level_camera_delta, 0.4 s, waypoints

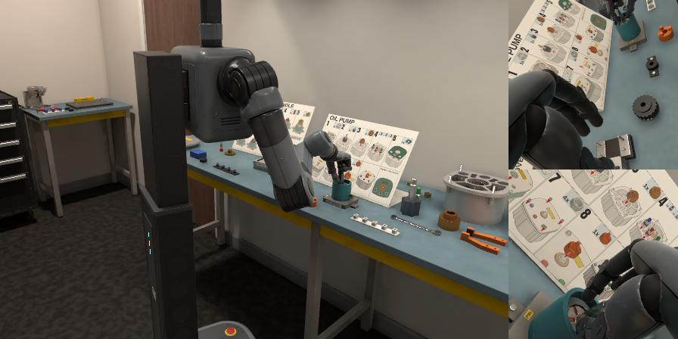R 321 522 1386, 26 96 9, 63 -24 74, 7, tips 17 31 123, 25 64 125, 6 44 69, -13 41 61. L 18 404 1680, 0 100 -1, -94 0 33, 35, tips 17 -21 124, 26 -72 125, 6 -72 125, -13 -41 67. Base. Camera 1443, 0 34 94, 100 -1 0

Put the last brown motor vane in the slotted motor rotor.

R500491500500500500499t500500501i500497500m500500506r500499504 L500500500500500500501t500500500i500500500r500500500 B500500500
